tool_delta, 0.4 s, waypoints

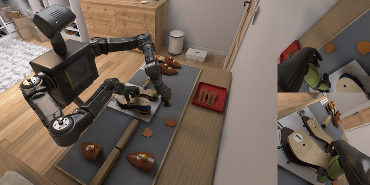R -61 694 656, 30 94 -17, 46 1 89, 31, tips 15 15 110, 15 78 111, 7 45 63, -10 42 56, -22 42 51. L 85 682 619, -21 97 12, -85 -24 46, 27, tips 16 -18 106, 16 -76 108, 6 -44 74, -9 -40 66, -22 -39 59. Base. Camera 775, -3 69 72, 100 5 0

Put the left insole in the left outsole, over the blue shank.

R506503518499500500485t501511498i502490498m500500500r500500500l500500500 L500500501500500500499t500500500i500500500m500500500r500500500l500500500 B500500500
